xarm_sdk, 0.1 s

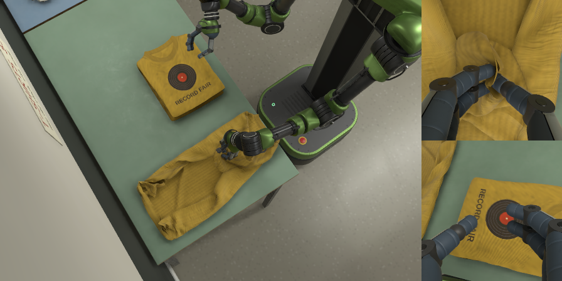R 535 -307 1051, 70 15 -69, 21 -98 0, 34, tips 0 -26 145, 12 25 146, -12 25 146. L 659 74 881, 29 -1 -96, -5 -100 0, 0, tips 0 6 146, 12 -5 147, -12 -6 148. Base. Camera 987 468 2715, -16 -25 -96, -82 58 -1
right.set_servo_cartesian([534.5, -307.5, 1051.3, -180.0, -46.1, 12.2])
right.set_gripper_position(229)
right.move_thumb(0.0, -25.9, 145.3)
right.move_index(11.5, 25.2, 146.5)
right.move_middle(-11.5, 25.2, 146.4)
left.set_servo_cartesian([658.6, 74.5, 881.3, -179.9, -16.8, -2.7])
left.set_gripper_position(0)
left.move_thumb(0.0, 5.5, 146.2)
left.move_index(11.5, -5.0, 146.7)
left.move_middle(-11.5, -5.5, 147.9)
base.move(0.0, 0.0, 0.0)

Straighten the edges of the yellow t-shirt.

right.set_servo_cartesian([534.5, -307.3, 1051.4, -179.9, -46.1, 12.2])
right.set_gripper_position(230)
right.move_index(11.5, 24.8, 146.7)
right.move_middle(-11.5, 24.7, 146.8)
left.set_servo_cartesian([658.5, 71.4, 874.7, -180.2, -16.3, -2.6])
left.set_gripper_position(3)
left.move_thumb(0.0, -20.3, 130.9)
left.move_index(11.5, 13.6, 137.0)
left.move_middle(-11.5, 17.0, 136.2)
base.move(0.3, -0.2, 0.0)
